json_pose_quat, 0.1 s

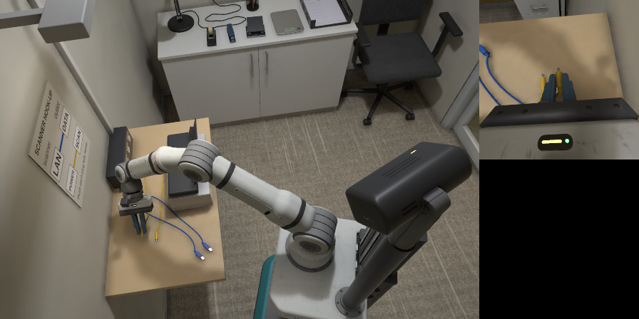R 657 42 61, -21 61 -76, 94 34 1, 10. Base. Camera 125 447 1246, 17 -53 -83, -98 -21 -7
{"arm": {"position": [0.657, 0.042, 0.061], "rotation": [0.280, -0.537, -0.769, -0.203], "gripper": 0.010}, "base": [0.000, 0.000, 0.000]}

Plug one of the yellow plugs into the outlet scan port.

{"arm": {"position": [0.658, 0.040, 0.064], "rotation": [0.280, -0.546, -0.763, -0.205], "gripper": 0.000}}
